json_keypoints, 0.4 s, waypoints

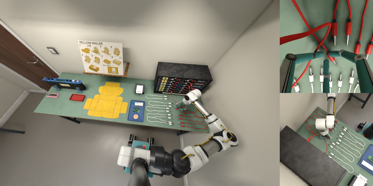R 540 -374 851, -6 14 -99, -89 44 11, 15, tips 0 -14 200, 12 7 199, -12 6 199. Base. Camera 75 0 1862, 50 9 -86, 16 -99 -1
{"arm": {"points": [547.1, -390.2, 969.7, 556.1, -381.4, 849.1, 524.9, -366.2, 853.0], "thumb": [0.0, -14.0, 199.9], "index": [12.2, 6.7, 199.4], "middle": [-12.0, 6.5, 199.0]}, "base": [0.0, 0.0, 0.000]}

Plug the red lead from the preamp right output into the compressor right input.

{"arm": {"points": [549.0, -393.3, 969.9, 557.7, -384.5, 849.3, 527.9, -369.9, 852.9], "thumb": [0.0, -9.0, 198.9], "index": [17.2, 9.8, 199.4], "middle": [-7.0, 4.5, 199.0]}}
